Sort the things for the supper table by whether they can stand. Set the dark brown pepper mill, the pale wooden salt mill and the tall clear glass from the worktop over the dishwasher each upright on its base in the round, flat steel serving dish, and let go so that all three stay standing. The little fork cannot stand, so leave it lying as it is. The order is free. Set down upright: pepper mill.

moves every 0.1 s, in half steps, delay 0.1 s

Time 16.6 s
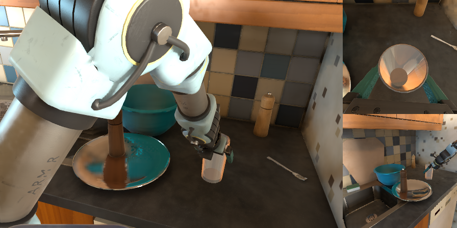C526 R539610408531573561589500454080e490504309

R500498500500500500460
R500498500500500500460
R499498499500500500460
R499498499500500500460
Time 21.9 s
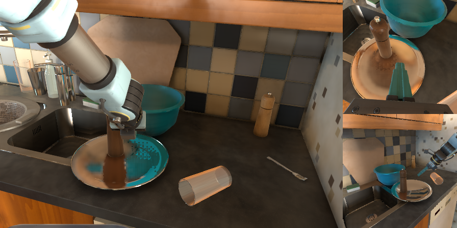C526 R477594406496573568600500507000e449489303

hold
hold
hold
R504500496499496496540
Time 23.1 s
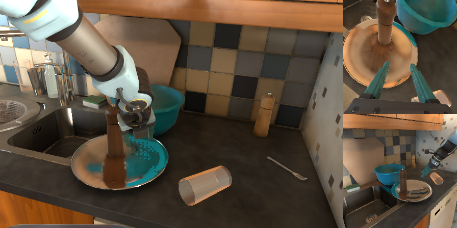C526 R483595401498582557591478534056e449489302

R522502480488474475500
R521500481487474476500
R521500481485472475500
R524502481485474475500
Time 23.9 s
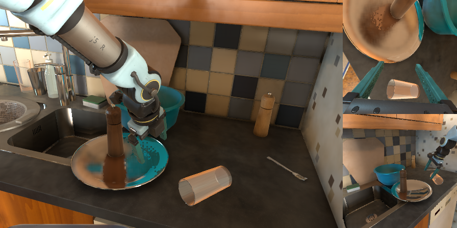C526 R493596393511590543557459571080e448489302

R522502483487474476500
R522504483487474476500
R522504483487474476500
R525504483488474475500
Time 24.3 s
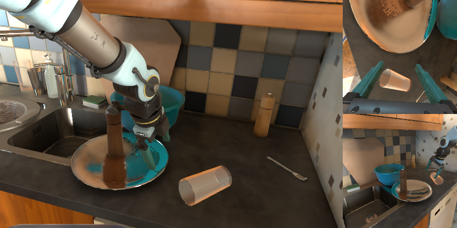C526 R498597389519591537534458584080e448488302

R524504484487472473500
R524504484485472475500
R524504484487474476500
R524506484488474475500
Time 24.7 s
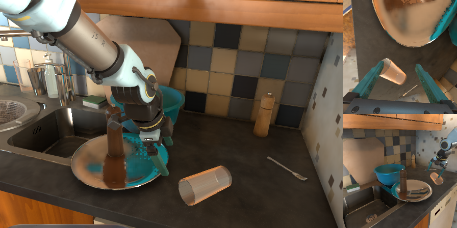C526 R504598386529590534507463593080e448488302

R524506484488474475500
R522504486487474476500
R522506486487474476500
R522506486488472475500
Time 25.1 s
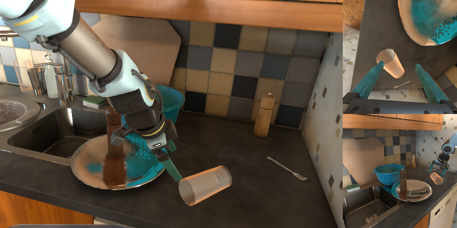C526 R509600383539586532483472595080e448488302

R522506486488472475500
R522506486487474476500
R522506488487476476500
R518504490490478479500
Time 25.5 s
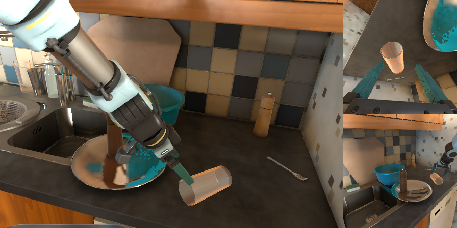C526 R514602380548581534460486590080e448489303

R514502491491480483500
R511502494493486487500
R508500497496492490500
R504500496499496496500
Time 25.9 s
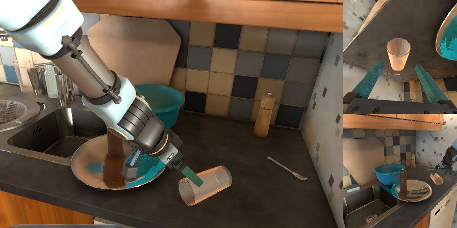C526 R517602378553577536446498584080e449489304

hold
hold
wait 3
R501500499
hold
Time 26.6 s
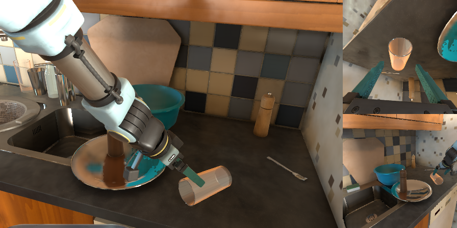C526 R518603378554576536445500583080e449489304

hold
hold
R510512504
R520526511
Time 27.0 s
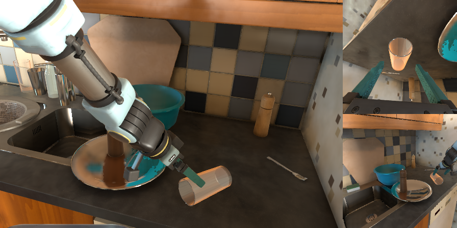C526 R518603378554576536445500583080e449489304

R530538518499500499500e557516533
R534544519
R537546519
R533546521
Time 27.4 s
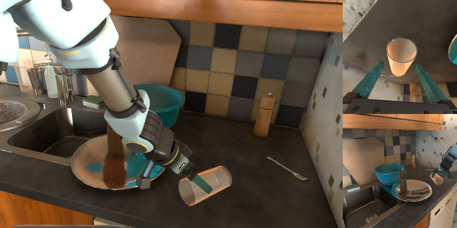C526 R525612381555576536445501583080e460492310

R529540519
R524530515
R517522511
R510514507
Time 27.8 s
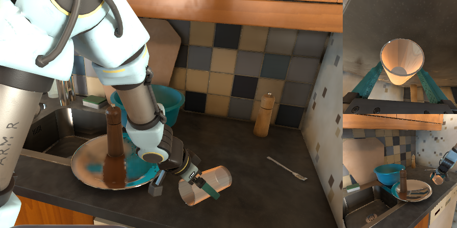C526 R531620386555576536445500583080e472497317

R506506503
R503500500
hold
hold
R499500499500500500460
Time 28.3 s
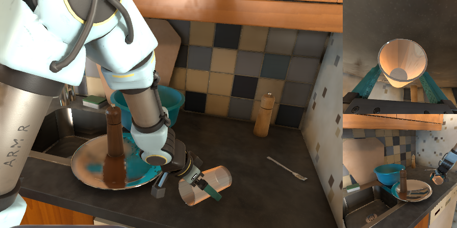C526 R532621386555576536445500583080e475499318

R499498499500500500460
R500498500500500500460
R500498500500500500460
R500498500500500500490
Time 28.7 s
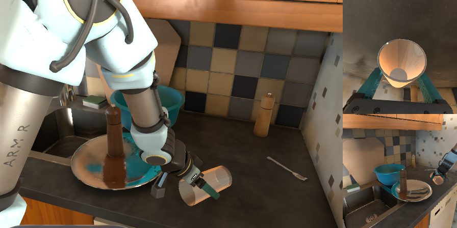C526 R532622386555576536445500583068e475499318

R499498499500500500490
R500490500500500500490
R500476500
R500458500500504503500
R497448500502508507500
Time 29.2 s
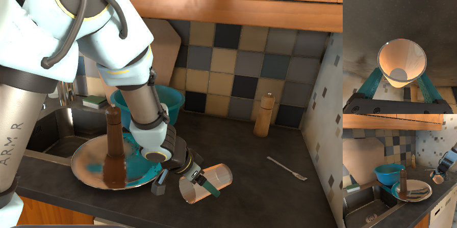C526 R532619386554576535445500584068e473498318

R496446501503510511500
R497454503506510514500e473486479
R496462504506512514500e493490473
R494464503506516517500e498494473
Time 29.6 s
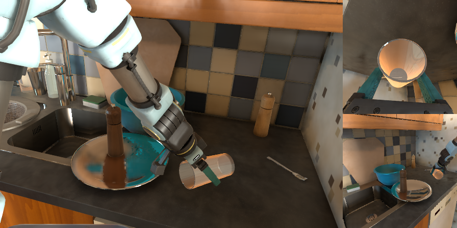C526 R531609387550580533452493587068e464494314

R486462506506518520500e495494473
R475460509507518524500
R463464509509520528500
R455468512508522530500
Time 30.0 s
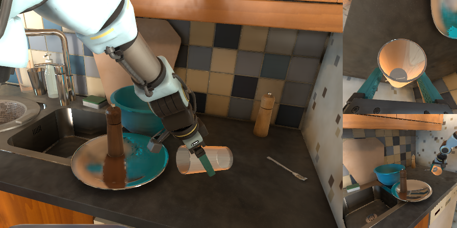C526 R527601388540586531466483592068e464492308

R448474514508522530500
R445478514508524530500
R446482512509524528500
R445486514509524528500
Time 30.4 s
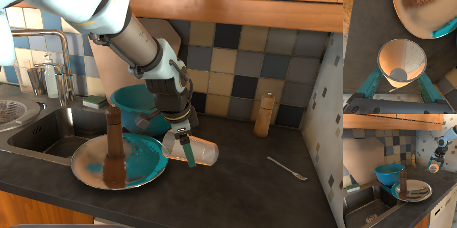C526 R516596391525592530487473595068e462491305

R445488514508522530500
R445488514506522528500
R442488514508522530500
R442488514509522528500
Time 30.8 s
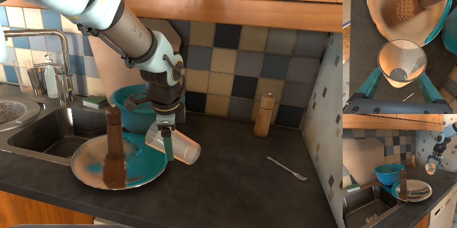C526 R503594394510594532510467594068e460491304

R445490514509524528500
R442490514506524528500
R442490514506522528500
R445490514509522528500
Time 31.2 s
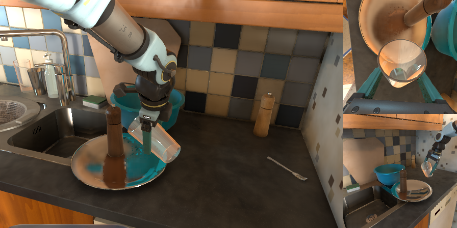C526 R491592397496593536533467588068e458490304

R445492514509522528500
R444494515508522530500
R444494515508522530500
R445496514507522527500
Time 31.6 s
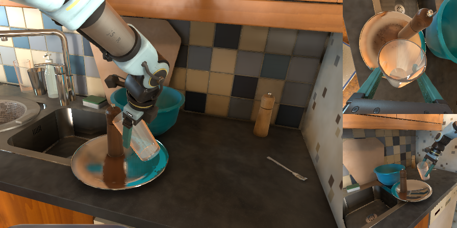C526 R479591400482589543554472579068e456490303

R444500515507522527500
R445504516508522530500
R448508516508522530500
R449514515509522528500e518504498
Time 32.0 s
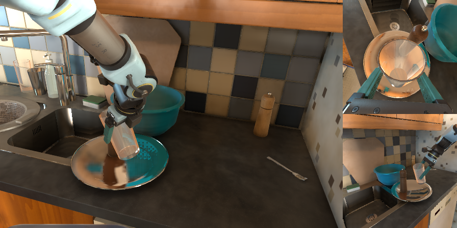C526 R467592404472581551572482568068e454489303

R454520513509522528500
R466528509507522527500
R476532505506518523500
R489534500503514517500
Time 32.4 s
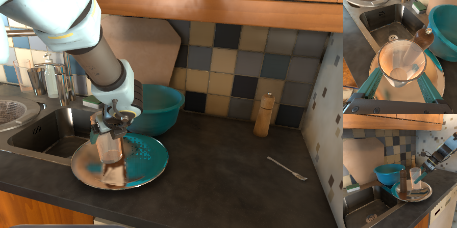C526 R458597407466572561584495554068e461491303

R497534500503508511500
R500530500
R499522499500502503500
R499512499
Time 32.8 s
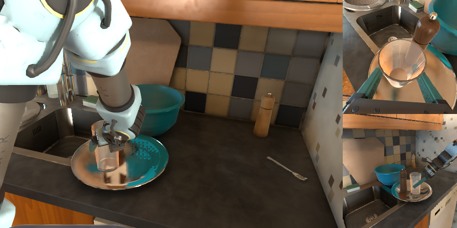C526 R457604407464568564587500549068e473495305

hold
hold
R499496499
R499498499
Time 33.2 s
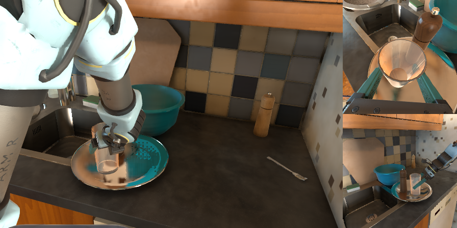C526 R457605407464568564587500549068e476496305

R499502499
R500508500
R501510499
R501508499
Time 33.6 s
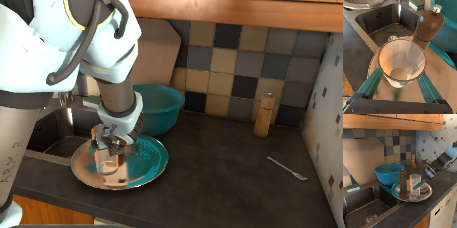C526 R457607407464568564587501549068e477497306

R499506499
R499506499
R500506497
R501504499
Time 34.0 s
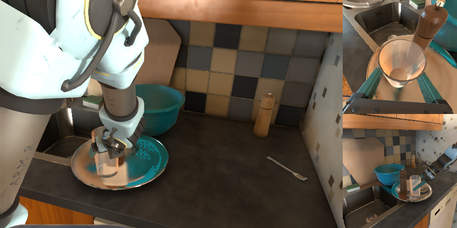C526 R457609407464568564587500549068e480498306

R500504500
R500498500
hold
hold
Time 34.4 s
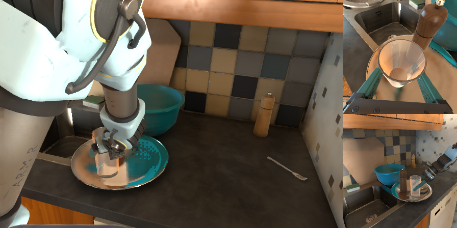C526 R457609407464568564587500549068e481498306

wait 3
R501498499500500500512
hold
hold
R499500499
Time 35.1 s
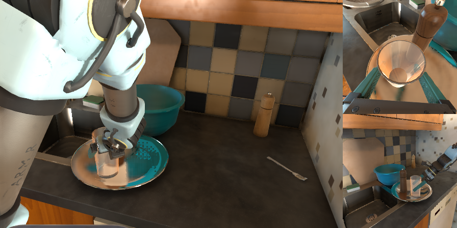C526 R457609407464568564587500549080e481498306

R500496497
R507484487
R517468471
R529450453e394458475
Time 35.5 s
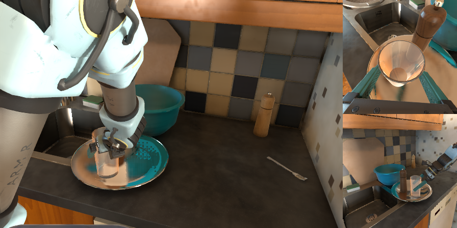C526 R458608406464568564587500549080e478497305

R540440444e370460479
R563440450501500499500e404476485
R584452468503504500500
R603472494507514501500
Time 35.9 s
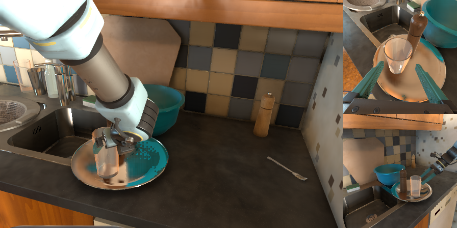C526 R467596395465568564587499549080e456490300

R611494518511522500500e555510506
R612508534513526498500
R607514542513526498500
R610514548514528500500
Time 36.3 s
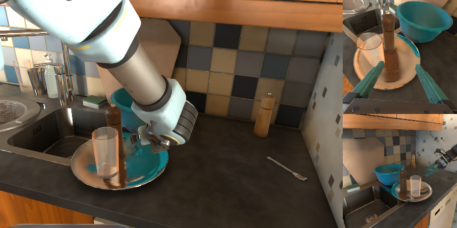C526 R490593398474563573593497536080e465492301

R605512549514528500500
R607510553513528498500
R606506555513526498500
R604504556514528500500
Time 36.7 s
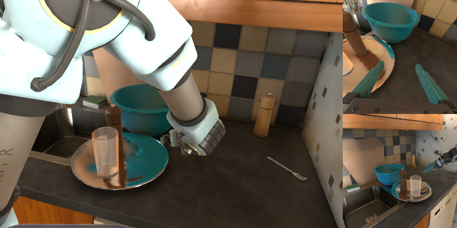C526 R513596409489556582598494516080e482498304

R604502556514528500500e565544516
R603500558513528498500
R604498559513528498500
R601500559513528498500
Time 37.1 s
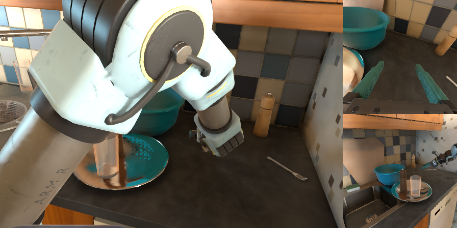C526 R536597421506547588600494496080e496507309

R603500558514528500500
R603498558516528498500
R603498558514528497500
R598498556513526498500
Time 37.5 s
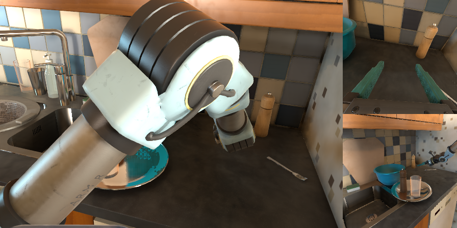C526 R558597434524538589597496476080e504517318

R594498555513526498500
R580496550511524500500
R561496543510520498500
R542498532507514498500
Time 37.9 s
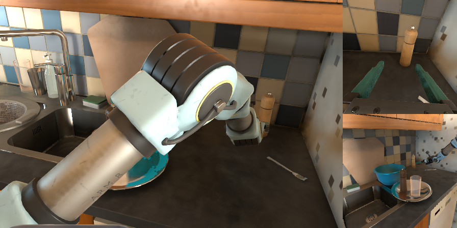C526 R578597446540531586591499459080e508528331

R522498527504508499500
R509498514
hold
hold
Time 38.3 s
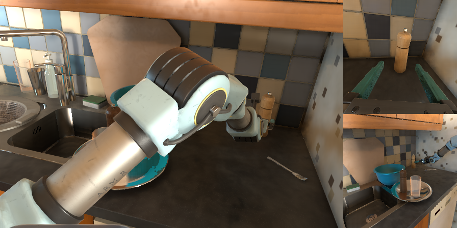C526 R584598452545528585588500453080e508533338

hold
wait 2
R499496499
hold
hold
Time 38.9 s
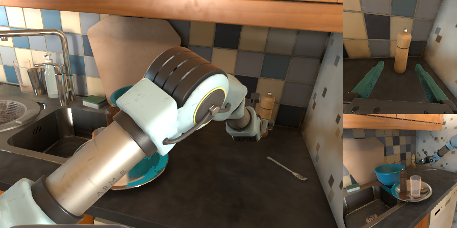C526 R584597452546528584588499453080e508532338

R501498501500502500500
R507500513503506500500
R513502527503510500500
R523504542503514497500
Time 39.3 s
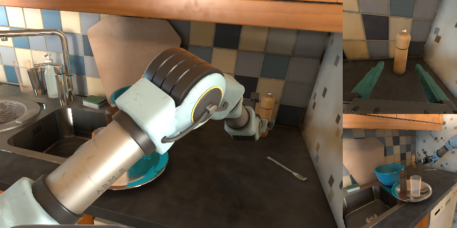C526 R585598454548527583587500450080e507533340

R532504553503516497500
R535506559503516497500e473556577
R538502556503514497500e473562574
R535500553e488568558
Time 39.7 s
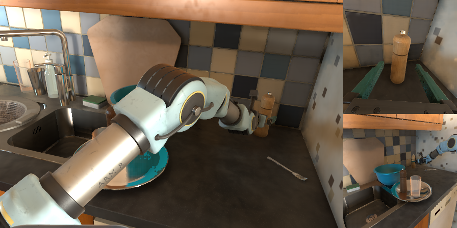C526 R592599465557525578581500441080e503542353

R535500548e506574537
R532502542e514576522
R525502535
R517500525
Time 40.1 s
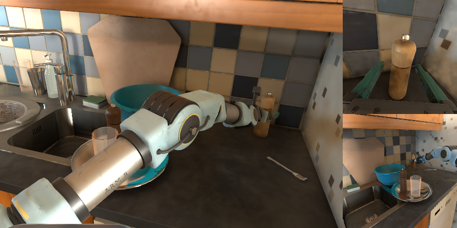C526 R599600475558525577580500440080e503558362

R514498514
R509498506
hold
hold
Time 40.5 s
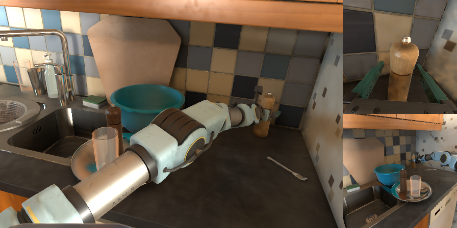C526 R601601478559525577580500439080e507568362

hold
R499496499500500500460
R499496499500500500460
R500496497500500500460
R500498497500500500460
